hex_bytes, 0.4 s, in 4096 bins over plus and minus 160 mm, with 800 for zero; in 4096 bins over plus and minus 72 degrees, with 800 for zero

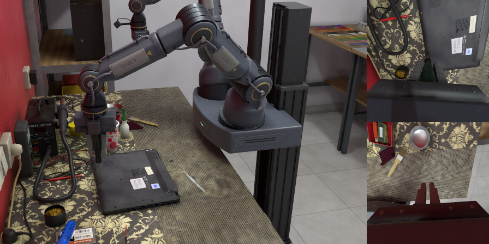R -186 514 1836, 0 100 0, -24 0 97, 8. L -243 598 1123, 0 100 0, 100 0 6, 26. Base. Camera 747, 0 41 91, 100 -1 0

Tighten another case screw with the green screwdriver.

800800800800800800EB77EE7F27EF7FD8002B8FFF800800800
